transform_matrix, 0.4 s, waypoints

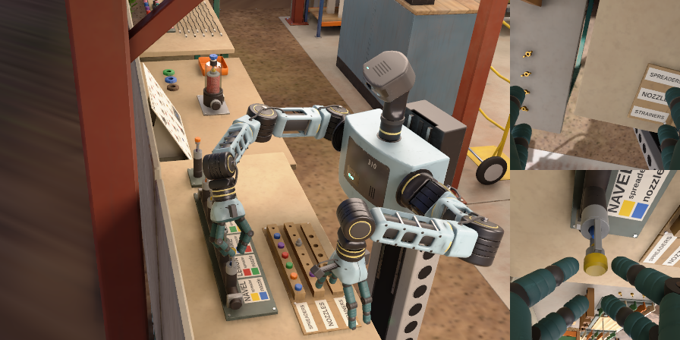R 568 76 1054, 1 49 -87, -100 3 0, 26, tips 18 -21 131, 19 21 131, -19 13 129, -19 -13 129. L 463 401 1126, 0 0 -100, 0 -100 0, 112, tips 19 66 131, 19 -66 131, -19 -66 131, -19 66 131. Base. Camera 1113 1166 2076, -40 -74 -54, -89 45 5
right matrix: -0.024 -1.000 0.009 0.568 -0.874 0.025 0.486 0.076 -0.486 0.004 -0.874 1.054; gripper: 0.026; thumb: 0.018 -0.021 0.131; index: 0.019 0.021 0.131; middle: -0.019 0.013 0.129; ring: -0.019 -0.013 0.129
left matrix: 1.000 0.001 -0.002 0.463 0.001 -1.000 0.000 0.401 -0.002 0.000 -1.000 1.126; gripper: 0.112; thumb: 0.019 0.066 0.131; index: 0.019 -0.066 0.131; middle: -0.019 -0.066 0.131; ring: -0.019 0.066 0.131
base: 0.000 0.000 0.000

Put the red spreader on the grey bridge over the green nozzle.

right matrix: -0.032 -0.999 0.011 0.543 -0.874 0.034 0.484 0.066 -0.484 0.006 -0.875 1.071; gripper: 0.027; thumb: 0.018 -0.022 0.131; middle: -0.019 0.021 0.131; ring: -0.019 -0.021 0.131
left matrix: 1.000 0.001 -0.002 0.462 0.001 -1.000 0.000 0.401 -0.002 0.000 -1.000 1.126
